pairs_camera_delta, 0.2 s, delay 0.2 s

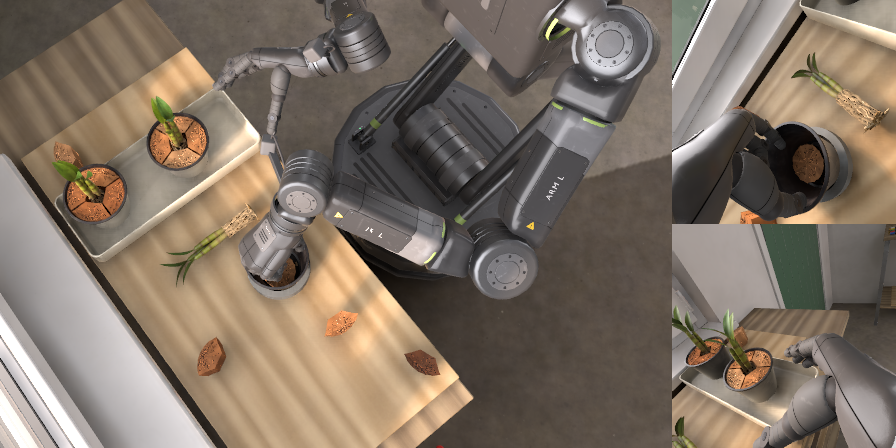R -146 -194 1197, -52 74 43, -75 -64 19, 96, tips 15 -12 123, 21 106 124, 4 106 125, -13 107 122, -28 104 102. L -93 55 1179, 22 35 91, 86 -51 -1, 39, tips 14 -9 124, 15 -82 126, 6 -45 63, -10 -42 56, -22 -42 51. Base. Camera 1239, 0 -29 -96

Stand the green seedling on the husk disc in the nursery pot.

R: thumb thumb_x=+0 thumb_y=+0 thumb_z=+0 ring ring_x=+0 ring_y=+0 ring_z=+0 | L: position x=+0 y=+0 z=-1 grip=-2 thumb thumb_x=+0 thumb_y=-3 thumb_z=+0 index index_x=+0 index_y=+0 index_z=+0 middle middle_x=+0 middle_y=+1 middle_z=+11 ring ring_x=+0 ring_y=+2 ring_z=+8 little little_x=+1 little_y=+3 little_z=+7 | base forward=+0 left=+0 turn_left=+0.0
